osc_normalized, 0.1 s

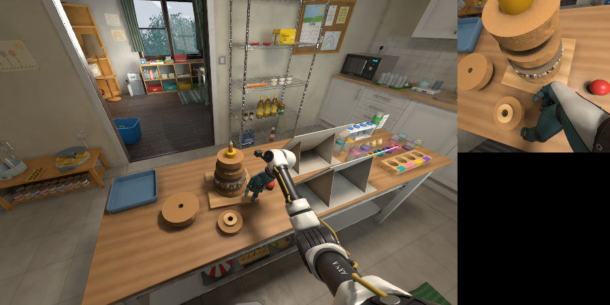R 494 -285 112, -43 64 -64, 81 -5 -58, 42, tips 15 6 124, 15 84 125, 6 44 74, -10 40 67, -21 39 60. Base. Head -20 36. Camera 81 -35 706, 75 -28 -60, -34 -94 0

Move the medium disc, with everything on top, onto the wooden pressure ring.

[0.041, -0.027, 0.021, 0.039, 0.063, -0.141, 0.24, 0.000, 0.007, 0.000, 0.000, -0.008, 0.000, 0.000, 0.000, 0.000, 0.000, 0.000, 0.000, 0.000, 0.000, 0.000, 0.000, 0.000, 0.000, 0.000, 0.000]
